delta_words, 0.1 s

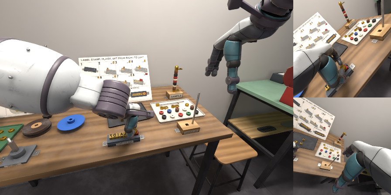R 231 141 386, 0 100 0, 3 0 100, 119, tips 21 -14 152, 30 130 154, 6 130 155. L -57 379 408, -1 100 5, -10 5 -99, 7, tips 24 -38 133, 27 -75 135, 9 -54 84. Camera 424, 0 48 88, 100 0 0

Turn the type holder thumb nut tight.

R right 1 L right 2 down 1 away 1 cw 22 tipright 1 close 7t500494497i501507497m500499498
